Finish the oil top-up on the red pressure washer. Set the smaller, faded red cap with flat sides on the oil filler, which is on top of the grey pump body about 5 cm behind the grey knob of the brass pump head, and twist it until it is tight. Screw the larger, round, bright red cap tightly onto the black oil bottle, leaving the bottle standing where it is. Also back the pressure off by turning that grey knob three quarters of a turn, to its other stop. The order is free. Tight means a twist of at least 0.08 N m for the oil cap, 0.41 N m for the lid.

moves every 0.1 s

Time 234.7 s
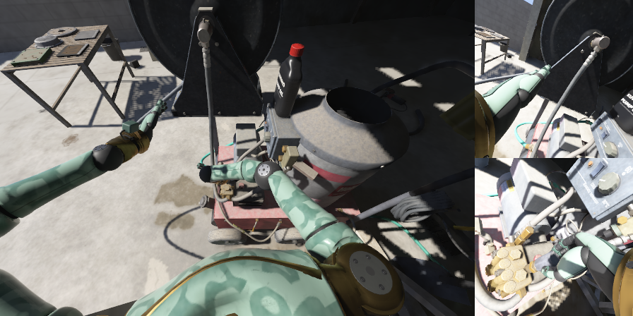C555 R495657331500600501583499557020t514524604i518558605m504555604e523587299 L456581341582534546549500413024t547413562i522380581m503371586e407558253 E486554

R503498501500457500500t501523491i499483495
R503498502500456500500i500483494
R502499502500455500500t498526489i500479493m500494499
R501499502500455500500t497527489
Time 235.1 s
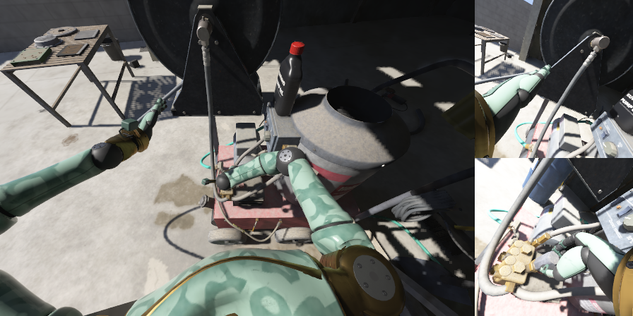C555 R495656332500600500524500597019t517524604i516558605m503553603e535580304 L456580342582534546549500413024t547413562i522380581m503371586e407557253 E486554

R501499502500455500500
R501499502500456500500
R500499502500456500500t496527488
R500499502500456500500
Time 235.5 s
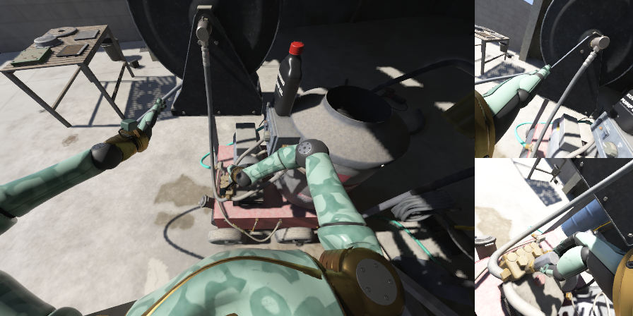C555 R495656333500600500460500592018t517524604i515558605m503552604e545574306 L456580342582534546549500413024t547413562i522380581m503371586e407557253 E486554

R500499502501455500500t495527488
R499499501501455500500
R499499501501457500500
R499499500500471500500t494527489m501495498
